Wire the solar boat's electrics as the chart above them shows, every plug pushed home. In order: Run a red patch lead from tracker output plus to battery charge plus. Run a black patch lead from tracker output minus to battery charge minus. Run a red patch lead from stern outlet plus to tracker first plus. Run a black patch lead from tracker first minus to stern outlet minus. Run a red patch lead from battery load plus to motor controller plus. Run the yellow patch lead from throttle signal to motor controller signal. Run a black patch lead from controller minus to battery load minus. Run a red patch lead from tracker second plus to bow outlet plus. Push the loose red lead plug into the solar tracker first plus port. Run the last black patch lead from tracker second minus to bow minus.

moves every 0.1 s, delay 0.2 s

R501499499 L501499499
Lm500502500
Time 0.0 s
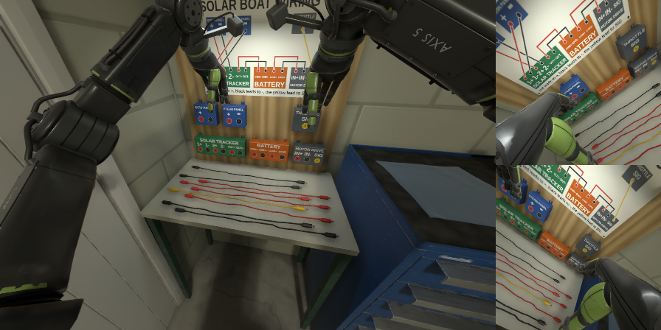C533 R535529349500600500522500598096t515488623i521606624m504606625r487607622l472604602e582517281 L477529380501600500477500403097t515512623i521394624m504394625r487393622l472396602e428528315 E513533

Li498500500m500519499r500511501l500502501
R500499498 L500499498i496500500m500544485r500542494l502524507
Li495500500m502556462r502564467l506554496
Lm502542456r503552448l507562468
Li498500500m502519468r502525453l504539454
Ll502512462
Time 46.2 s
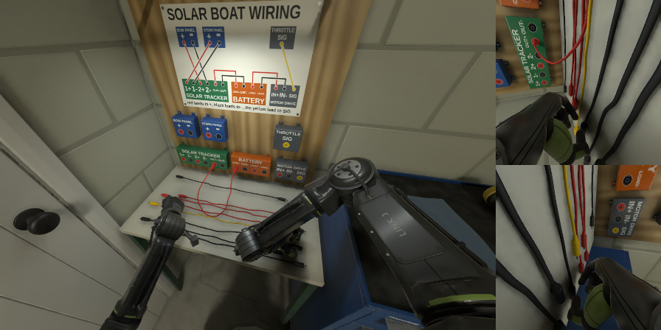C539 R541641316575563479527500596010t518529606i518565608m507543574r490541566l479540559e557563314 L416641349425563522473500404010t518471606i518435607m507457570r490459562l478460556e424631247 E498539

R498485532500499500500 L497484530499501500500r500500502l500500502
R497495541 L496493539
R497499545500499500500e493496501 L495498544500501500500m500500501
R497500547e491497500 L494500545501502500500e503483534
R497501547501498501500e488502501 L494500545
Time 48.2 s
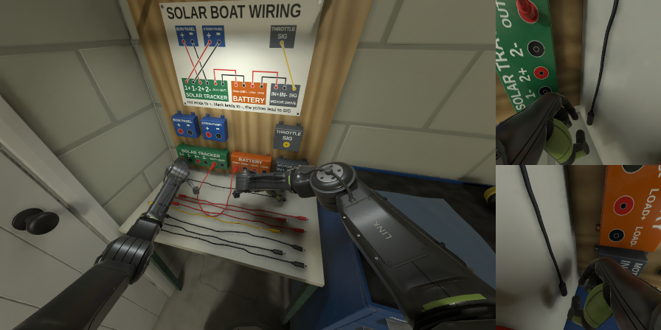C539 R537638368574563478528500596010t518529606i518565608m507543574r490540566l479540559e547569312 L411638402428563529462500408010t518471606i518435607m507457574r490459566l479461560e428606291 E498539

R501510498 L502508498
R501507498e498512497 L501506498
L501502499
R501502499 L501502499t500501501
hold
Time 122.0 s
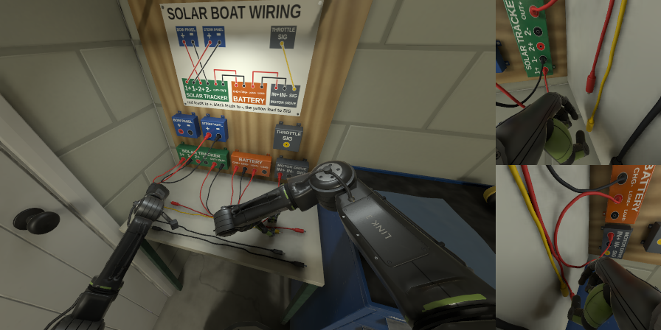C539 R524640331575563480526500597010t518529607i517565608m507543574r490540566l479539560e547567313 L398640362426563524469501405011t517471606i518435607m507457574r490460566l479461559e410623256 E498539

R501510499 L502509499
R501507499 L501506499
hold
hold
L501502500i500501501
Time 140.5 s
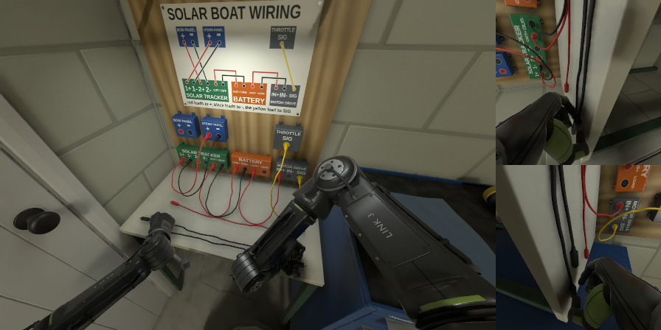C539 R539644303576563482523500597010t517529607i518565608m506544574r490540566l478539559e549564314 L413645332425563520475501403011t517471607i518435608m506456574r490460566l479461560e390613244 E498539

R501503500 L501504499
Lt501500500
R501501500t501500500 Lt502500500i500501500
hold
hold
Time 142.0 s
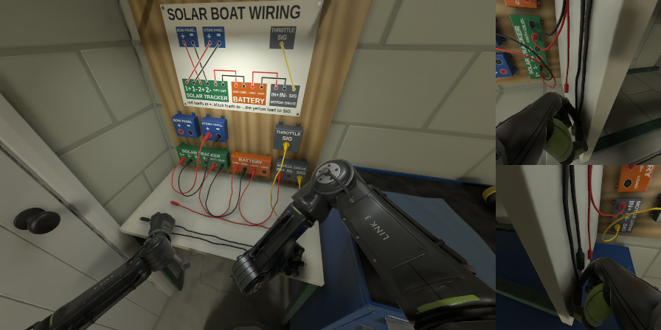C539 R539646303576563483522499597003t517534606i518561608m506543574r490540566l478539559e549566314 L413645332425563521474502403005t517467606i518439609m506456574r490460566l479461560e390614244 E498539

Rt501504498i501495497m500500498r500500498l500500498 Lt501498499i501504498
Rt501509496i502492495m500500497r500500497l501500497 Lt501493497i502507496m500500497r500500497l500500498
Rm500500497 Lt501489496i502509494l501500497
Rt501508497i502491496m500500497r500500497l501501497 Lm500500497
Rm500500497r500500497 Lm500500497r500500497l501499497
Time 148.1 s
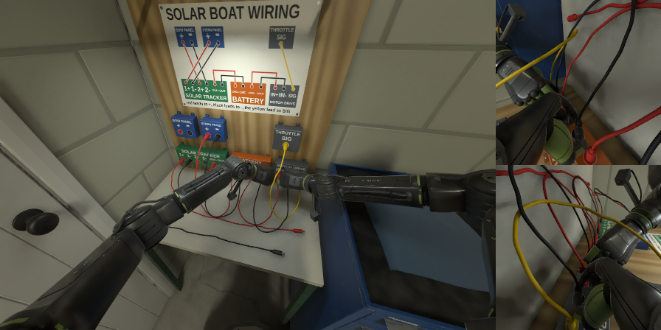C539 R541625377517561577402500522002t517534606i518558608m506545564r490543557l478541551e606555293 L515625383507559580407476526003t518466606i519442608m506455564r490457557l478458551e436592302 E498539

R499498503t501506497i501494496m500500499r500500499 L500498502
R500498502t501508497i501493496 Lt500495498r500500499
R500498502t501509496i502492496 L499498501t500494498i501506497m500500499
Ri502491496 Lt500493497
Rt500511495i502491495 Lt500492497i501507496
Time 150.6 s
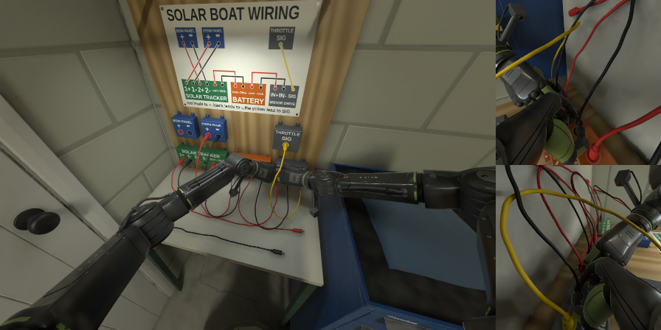C539 R542624380517561577402499522003t519534606i519558608m506545563r490543556l478541551e605555295 L516624387507559580407476526003t521466606i518442607m506455563r490457556l478458551e439590303 E498539

R499491498t498493501i498509500m500498507r500499503l500499503 L500490495t499502500i500497500m500501503r500501502l500501501
R499486493t498493501m500498507r500498507l501498506 L501485492t498501500i499497500m500501505r500500503l500500503
R496484485t499497500i499505500m500500506r500500504 L499483484
R494485477t499502500m500500504r500500504l500500503 L496484477t499500500i499497500r500500502l500500502
R494484472500501500500t500503500m500500503r500500502l500500502e506485492 L493486475501498499500r500501501
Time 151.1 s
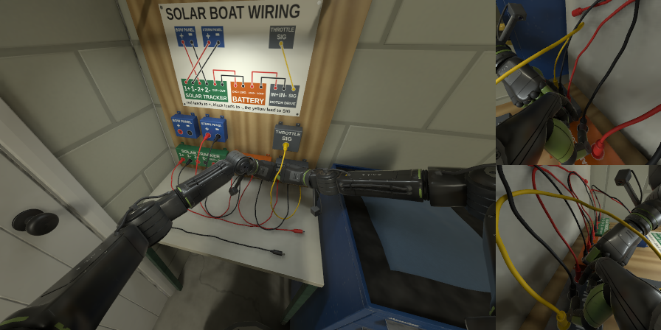C539 R542621379517561577402500522013t518526607i517566607m506543570r490542560l478540555e606552293 L516621385507559580407475526010t521471606i518437607m506456565r490458558l478459552e438589303 E498539

R496482471500503500500t500503500i499501501l500500502e509485489 L488489478500496499500
R502476467500507499500r500500502e513491484 L478495483500492498500r500501501l501501500
R508471462500510499500i500497500r500499501e519495477 L469500487501487497500t499500500m500500503r500501503l501501502
R512468459500513500500r500499501e519495475 L463505490501484497500i500501501m500500505r500502503l501502503
R514468460500514500500r500499501 L461506493501483497500t498500500m500500505r500502503
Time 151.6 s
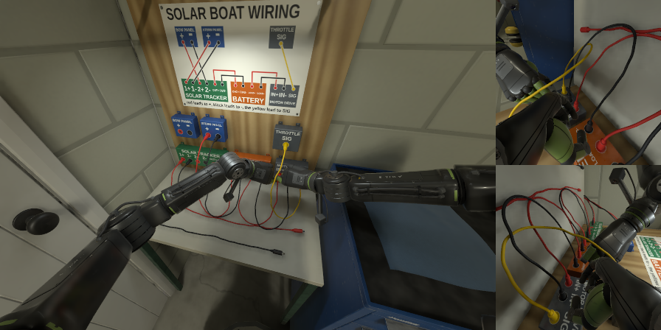C539 R541611365521561576404499527013t517528607i517569608m506543574r490541565l479539559e612545286 L510615375503558581405477520012t520471606i517434607m506456568r490458560l478459554e427592300 E498539

R512473464499515499500i500498500 L460508494501483497500m500500504r500501503l501501503
R509481469499516499500 L460507494501483497500
R504495478499517500500 L460507495501482497500
R500508486500518500500 L460507495502482497500r500499501l500500501
R497517491500519499500 L460508495502483497500
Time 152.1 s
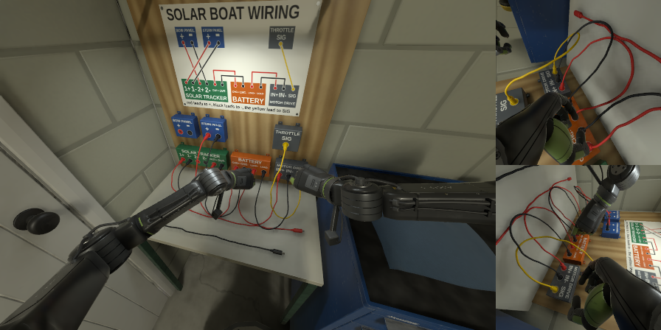C539 R549597345540561568414499551010t517529607i517565608m506543574r490540566l479539559e619542277 L489619371481558579402483489011t518471606i517435608m506457574r490460565l479461558e414600291 E498539

R495521493500519499500e467505539 L460508495501483497500r500500501
R494521494500519500500 L460507494501482497500
R495522493500519500500 L460507494501482497500
R496522494500519499500 L461507494501483497500
R496522494500519499500e467519525 L461507495501483498500
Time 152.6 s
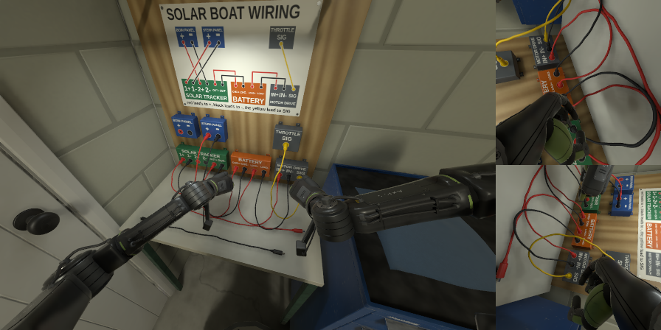C539 R549606339560562550437499577010t517529607i517565608m506543574r490540566l479539559e606545293 L466624368459558570410489457011t518471606i517435608m506457574r490460566l479461559e406607280 E498539

R496522494500518500500e466515521 L461506495502483498500
R496522495500518500500 L460506495502482497500
R496522495500518500500 L461507495501482497500
R497523494500519500500e477525510 L461508495501483497500
R498522494500519500500e474517509 L460507495501483497500
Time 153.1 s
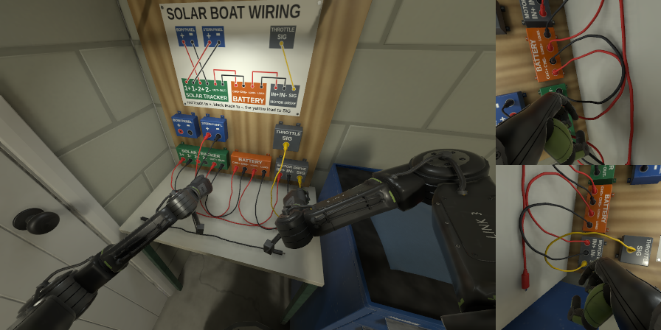C539 R547619335574562525468499595010t517529607i517565608m506543574r490540566l479539559e589555306 L444628365442560555429496430011t518471606i517435608m506457574r490460566l479461559e401610271 E498539

R497521495500518500500e474508509 L462506496501483498500
R498517496500514500500e478503507 L470505497501487499500
R499511497500509500500e486503504 L480504497501491499500
R500504498500504500500 L490500498500495499500
hold
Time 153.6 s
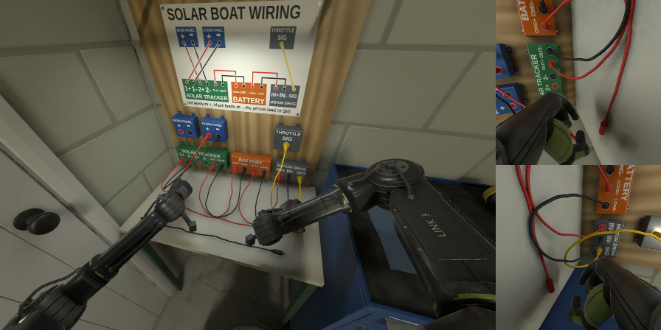C539 R546631332578563500501500600010t517529607i517565608m506543574r490540566l479539559e575563311 L423632363431562537453500412011t518471606i517435608m506457574r490460566l479461559e399612265 E498539

hold
L501498499
hold
R500499499
hold
R501499499 L502498499
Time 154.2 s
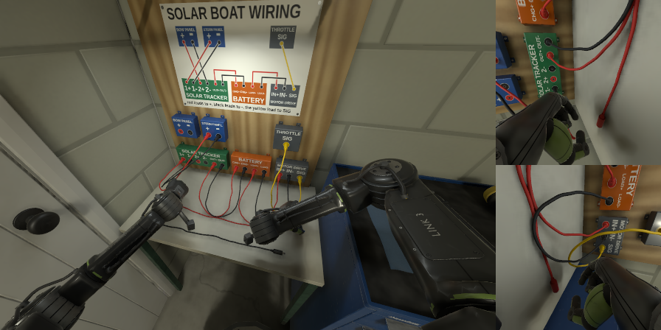C539 R546632331578563497504500600010t517529607i517565608m506543574r490540566l479539559e574564311 L420632362430563534457500410011t518471606i517435608m506457574r490460566l479461559e398612265 E498539

hold
hold
L501499500
hold
R501504499500501500500e497499501 L501503499
R500511499500502500500e492501502 L501511499501499500500
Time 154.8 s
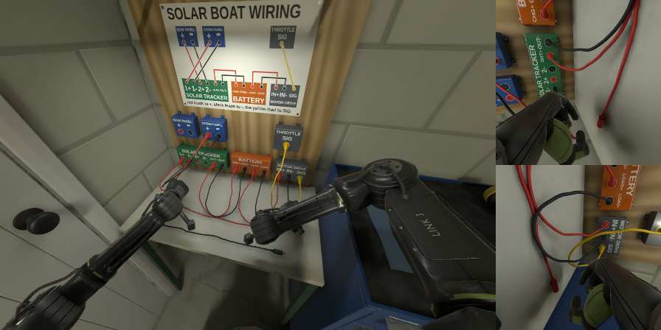C539 R546632331578563497504500600010t517529607i517565608m506543574r490540566l479539559e574564311 L420632362430563534457500410011t518471606i517435608m506457574r490460566l479461559e399612265 E498539

R500517499500503500500e489505502 L501518499500498500500
R500521499500503500500e490510501 L501521499500498500500
R500520500500502500500e492512500 L501519499500498500500
R500516499 L501515498
R500512499 L500511499
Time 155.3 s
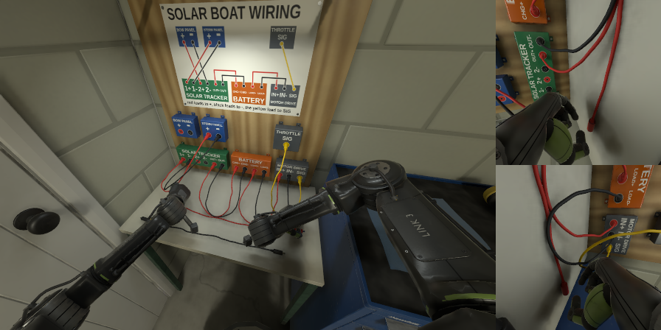C539 R546640331578562493508500600010t517529607i517565608m506543574r490540566l479539559e570566312 L421640362429563532459501409011t518471606i517435608m506457574r490460566l479461559e401614264 E498539

R500508499 L500508499
R501504499 L501505499
R501502499 L501502499
hold
Rt501500500 Li500500499
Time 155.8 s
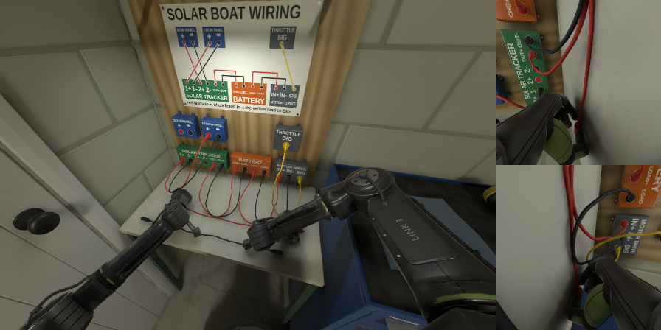C539 R546646331578562493509500600010t517529606i517565608m506543574r490540566l479539559e568570312 L420646363429563532460501408011t517471606i517435608m506457574r490460566l479461559e403616263 E498539

hold
hold
R502501499
Rt501505500i501495500 Lt501495500i500504500
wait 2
Ri500495500 Li501505500
Ri500495500
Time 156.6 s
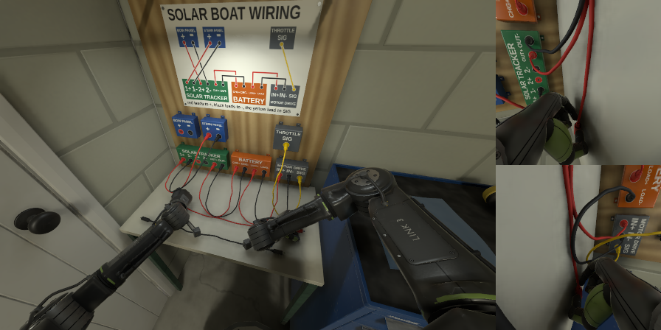C539 R546646332578563493509500600006t517532606i518563608m506543574r490540566l479539559e568570312 L421646363429563532460501408007t517468606i518436608m506457574r490460566l479461559e403616263 E498539

Rt500498500 Lt501503500i501505500
Rt500499500i500498499 Li500505500
Rt501504498i501495497m500500499r500500498l500500499
Rt501508497i502492496m500500497r500500497l500500497 Li501505500
Rt501509496i502491496l501500497 Li501505500
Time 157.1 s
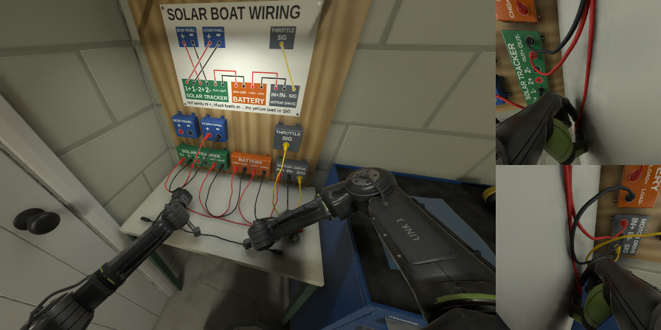C539 R546646332578563493509500600004t517532606i518560608m506543574r490540566l479539559e568570311 L421645363429563532460501408006t517468606i518440608m506457574r490460566l479461559e403616263 E498539

Rm500500497r500500497 Li501506500
R500501498i501491496m500500497r500500497l501501498 Li500501499
Rm500500497l500500498 Lt500495499i501504498m500500499r500500499l500499499
Rm500500497r500500497l500500498 Lt500491497i501507495m500500497r500500497l501500498
Rt501508496i502490496m500500497r500500497l500500498 Lt501490496i502510495l501500497
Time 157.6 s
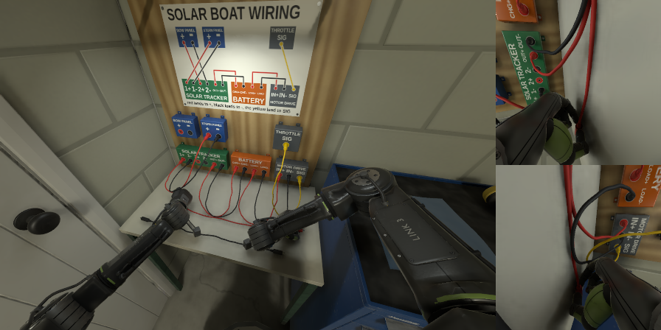C539 R546646332578563493509500600002t517534606i519559607m506543570r490540562l479540556e568570312 L421645363429563532460501408005t518470606i519443609m506457574r490460566l479461559e402616263 E498539

Lt501491496m500500497r500500497l501500497
Rm500500497r500501498l500501498 Lm500500497r500500497
Lt501491496m500500497r500500497l501500498
Li502511494m500500497r500500497l500500498
Rt501509496m500501498r499501499l500501499
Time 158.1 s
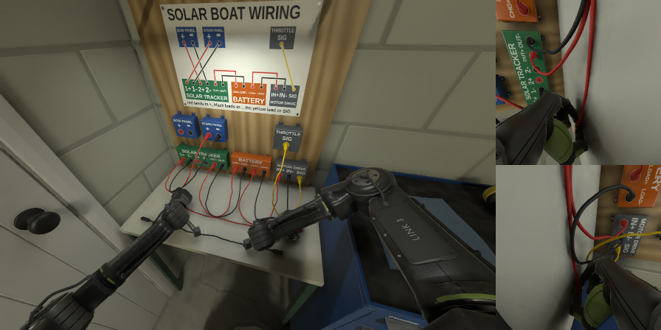C539 R546646332578563493509500600002t517534606i519559608m506543566r491540558l479540553e568570312 L421645363429563532460501408003t518467606i519443608m506456570r490460562l479461556e402616263 E498539

Lm500500497r500499497l500500498
hold
Rm500501500r500501499
R500498498 L501500497m500499498r500499498l500499499
R498493497 L503496495
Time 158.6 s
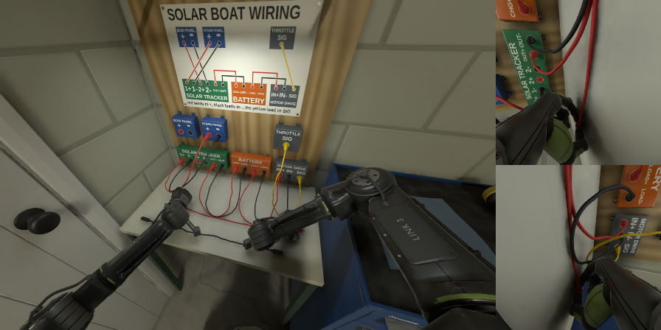C539 R546646332578563493509500600002t517534606i519559608m506544563r490541557l478542551e568570312 L420645363429563532460502408002t518466606i521443608m506456566r490460558l479461553e402616263 E498539

R494486495500499500500t501507497i501491496r500501499 L504488491499502501500
R489480491500497500500t501505498i501494497l500500499 L504480486500504501500t500493497i499510495m500499498r499499499l500499499
R479478490501493501500t501504498 L503475484499507503500t500496498i498507497
R470480493501489501500i501495498l500500501e481488505 L502474485497509506500m500500499r499498499l500499499e481486498
R464481500502487501500m500500501r500500501e475486505 L500474491496511508500m500500501l500499500
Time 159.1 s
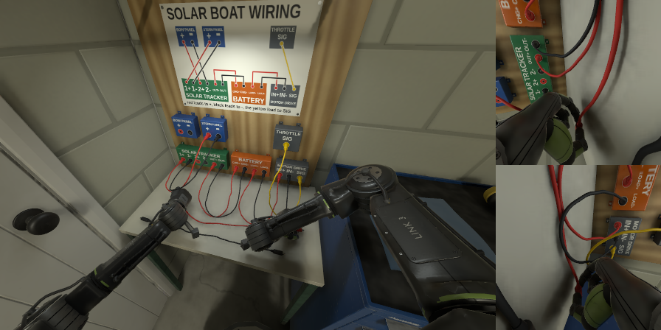C539 R543641329578563495507500600003t518534606i518558608m506545563r490543556l478542551e568568311 L422641359430563534457500410003t518466606i521443609m506455563r490459557l478460552e400615261 E498539

R461483507502487501500 L498474497495512510500r500499500
R460484511502487501500 L499474501495512511500
R460483512503487502500 L499474501495511511500
R461483512503487502500 L498474501495511511500
R461484512503486502500e478485500 L498474501495512511500
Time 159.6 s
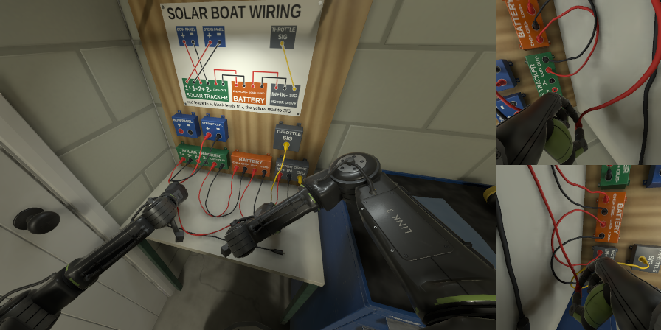C539 R523631332576564515483497599003t518534606i519558608m506545564r490543557l478542552e556561314 L422626356428554544440486421004t518467607i518443609m506455563r490457556l478458551e391606263 E498539

R460483512503486502500 L497474501495512511500
R460483511502487502500t500505498i501495497e484494499 L496475503495511511500
R460484512502487502500e492509499 L493476506495511511500
R462485512503487502500e495517499 L492479507495511511500
R471488509502489502500t501506497i501494497l501500499e498516499 L492485506496509508500t500495497i501508496
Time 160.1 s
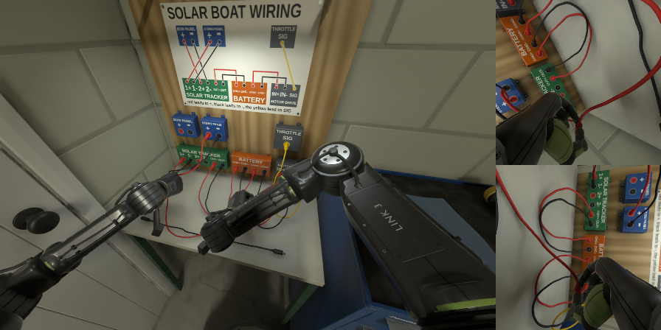C539 R500622340567565536459492591003t518534606i519558608m506545564r490543557l478542552e545556314 L420613358429543556430465438004t518467607i518443609m506455563r490457556l478458551e385596267 E498539

R481491506502492502500t501507497i501493497m500500499e499513499 L494488504497506505500t500496498i501507497
R492495502t501508496i501492496r500500499e501506500 L497493502499503503500
R499498500t500505498i500495497e500501500
Re501501500
Rr499500500 L501498499500500500500
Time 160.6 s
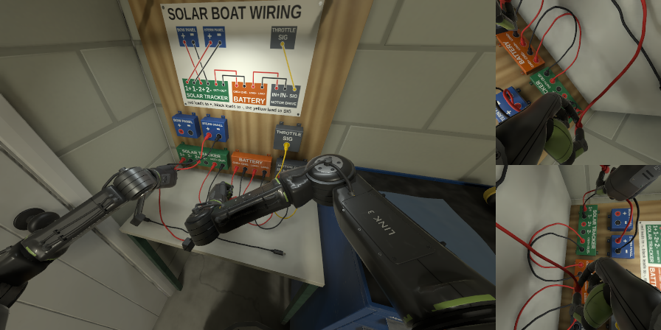C539 R486616345559565549445487583003t518534606i519558608m506545563r490543556l479542551e543562313 L416605361432537563428451451004t518467607i518443609m506455563r490457556l478458551e382589268 E498539

Ri501495498m500500501l500500501 L501499499
Rr500500501 L501498499
hold
hold
L502499499
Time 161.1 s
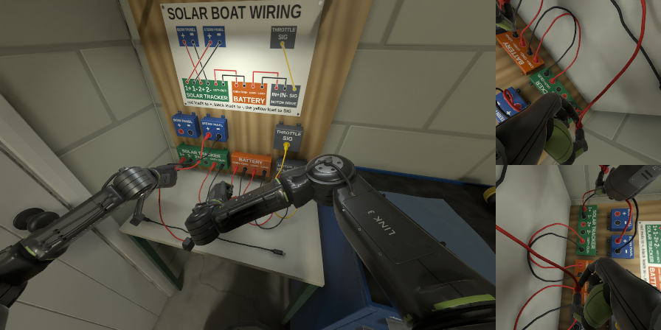C539 R486616345558565549445487583003t517534607i518558608m506545564r490542556l478542552e543562313 L416605361432537563428451451004t518467607i518443609m506455563r490457556l478458551e382589268 E498539

R502498499
L502499499
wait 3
R501500499 L501499499
Re499499500 Le500496499
Re498497499 Le500493498
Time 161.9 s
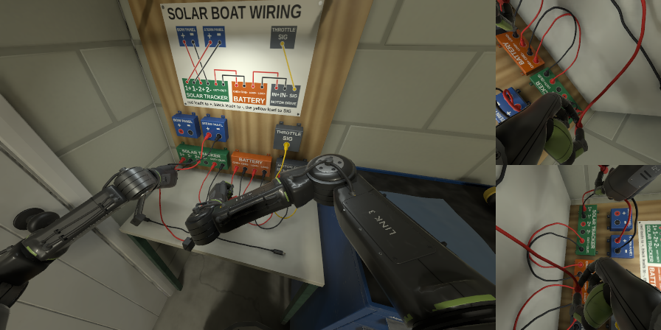C539 R486616345558565549445487583003t517534607i518558609m506545564r490542557l478542552e543562313 L416605361432537563428451451004t518467607i518443609m506455563r490457556l478458551e382589268 E498539

R501499499e498495499 L501499499e501491497
Re497494498 Le501490496
Re497493498 Le501488496
Re497493498 Le501488496
Re497493498 Le502489496
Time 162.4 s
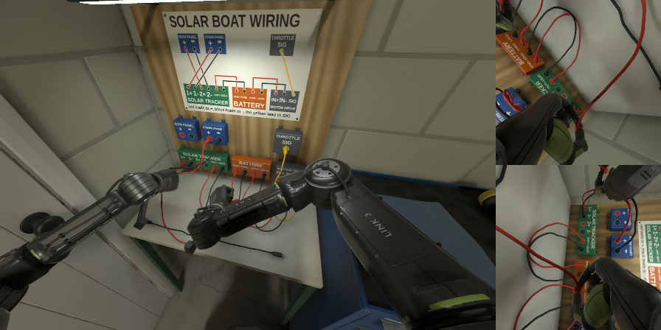C539 R486622345558565549445487583003t517534607i518558609m506545564r490542557l478542552e543566313 L416611361432537563428451451004t518467607i518443609m506455563r490457556l478458551e383591267 E498539

R501499498e497494498 L501499498e502491497
Re498495499 Le501493498
Re499497499 L501498498e501496499
hold
hold
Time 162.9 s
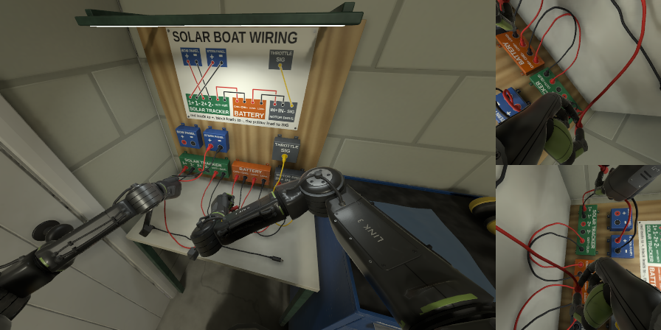C539 R486630344558565549445487583003t517534607i518558609m506545564r490542557l478542552e541570311 L416620361432537563428451451004t518467607i518443609m506455563r490457556l478458551e383594265 E498539

hold
R502498499 L502498500 B500500501
R504498499 L505498501500501500500 B501500503
R507498498500501500500 L508498501 B502501505
R509499498500502500500 L510498502500502500500 B502501508
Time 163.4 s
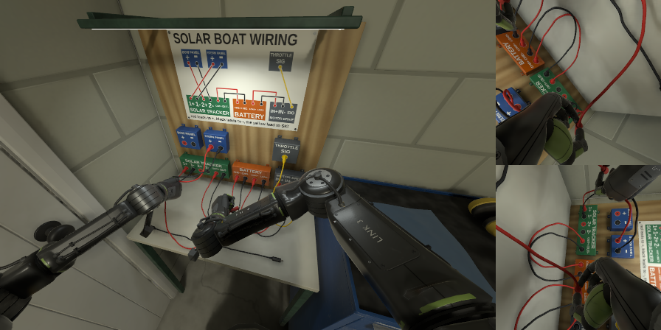C539 R486631344558565549445487583003t517534607i518558609m506545564r490542557l478542552e541571311 L417620361432537563428451451004t518467607i518443609m506455563r490457556l478458551e384594265 E498539

R511499498500503500500 L512499502500502500500 B503501511
R514498497500503500500 L515499502500503500500 B503501514
R516498496500503500500 L518498503500503500500 B504502516
R517499495500503500500 L520498503500503500500 B504502517
R519499495500504500500 L521498504500504500500 B505502519
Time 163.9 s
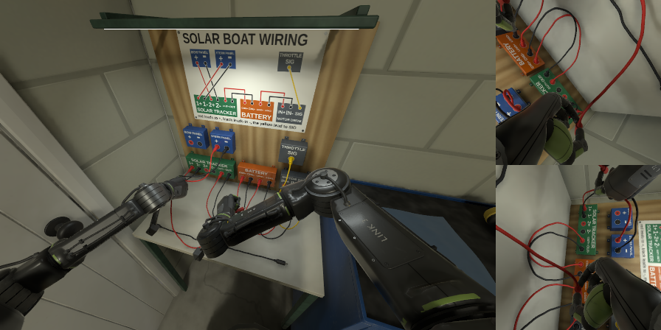C539 R492631343560565546449487585003t517534607i518558609m506545564r490542557l478542552e545571311 L423620363435538566426451454004t518467607i518443609m506455563r490457556l478458551e386596268 E498539

R520499495500505500500 L524499504500505500500 B505502521
R521499495500505500500 L525498503500505500500 B506502521
R521499493500504500500e513497501 L526498503501504500500 B506502522
R522499493500505499500 L526498503501504500500 B506503523
R522498493500505499500 L525499502500505500500 B505503523
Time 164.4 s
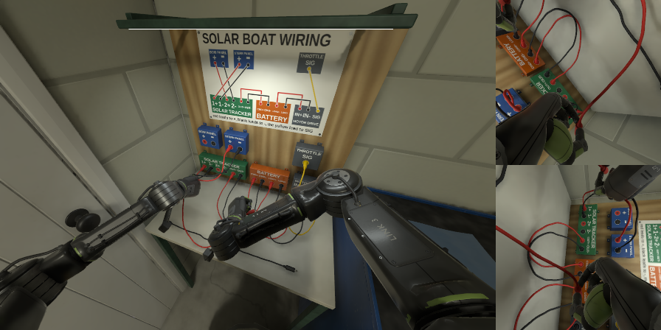C539 R502631341564565542455487589003t517534607i518558609m506545564r490542557l478542552e552572311 L435620365440538571422451460004t518467607i518443609m506455563r490457556l478458551e392598273 E498539

R520499492500505500500 L524499501500505500500 B505502522
R520499491500504500500 L525498501500504500500 B506502522
R520499492500504500500 L525498501500504500500 B506502521
R519499493500504500500 L523498501500504500500 B505502519
R516499493500504500500 L520499500500504500500 B504502518
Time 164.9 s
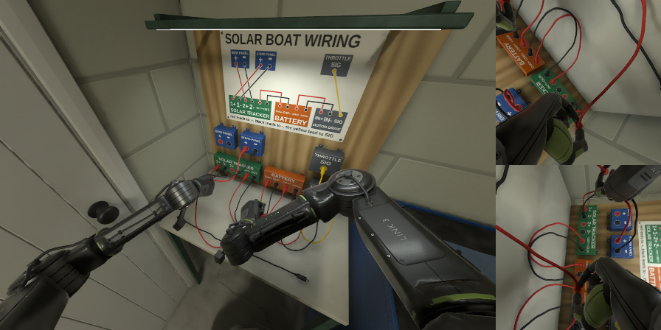C539 R514631337567565536463487592003t517534607i518558609m506545564r490542557l478542552e559572311 L449620367446537576419452467004t518467607i518443609m506455563r490457556l478458551e399601279 E498539

R514499493500504500500 L517499499500503500500 B504502516
R512499493500503500500e507497500 L515498498500503500500 B504502514
R511499495500502500500e505496500 L513498499 B503501511
R508498496500502499500 L511499500500502500500 B502501509
R506498496 L508499499 B501501507
